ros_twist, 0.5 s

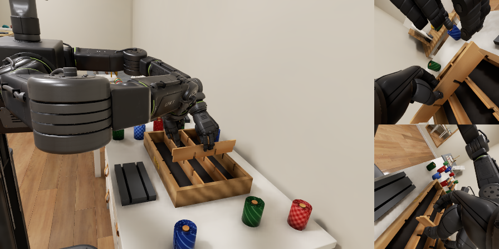R 431 -204 179, 26 1 -97, -1 100 0, 42, tips 13 12 104, 19 66 105, 5 66 105, -9 33 56, -18 33 50. L 553 -183 130, 25 2 -97, -8 100 0, 0, tips 13 -34 104, 20 -46 106, 5 -46 105, -8 -35 47, -18 -35 42. Base. Camera 204 -827 488, 36 86 -36, 93 -36 9

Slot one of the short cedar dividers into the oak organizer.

right_twist: {linear: {x: 0.000, y: 0.000, z: 0.000}, angular: {x: 0.00, y: 0.00, z: 0.00}}
right_gripper: {position: 0.042}
right_thumb: {thumb_x: 0.000, thumb_y: 0.000, thumb_z: 0.000}
right_index: {index_x: 0.000, index_y: 0.000, index_z: 0.000}
right_middle: {middle_x: 0.000, middle_y: 0.000, middle_z: 0.000}
right_ring: {ring_x: 0.000, ring_y: 0.000, ring_z: 0.000}
right_little: {little_x: 0.000, little_y: 0.000, little_z: 0.000}
left_twist: {linear: {x: -0.004, y: -0.017, z: -0.025}, angular: {x: 0.00, y: 0.00, z: -0.04}}
left_gripper: {position: 0.000}
left_thumb: {thumb_x: 0.000, thumb_y: 0.000, thumb_z: 0.000}
left_index: {index_x: 0.000, index_y: 0.000, index_z: 0.000}
left_middle: {middle_x: 0.000, middle_y: 0.000, middle_z: 0.000}
left_ring: {ring_x: 0.000, ring_y: 0.000, ring_z: 0.000}
left_little: {little_x: 0.000, little_y: 0.000, little_z: 0.000}
cmd_vel: {linear: {x: 0.000, y: 0.000}, angular: {z: 0.000}}
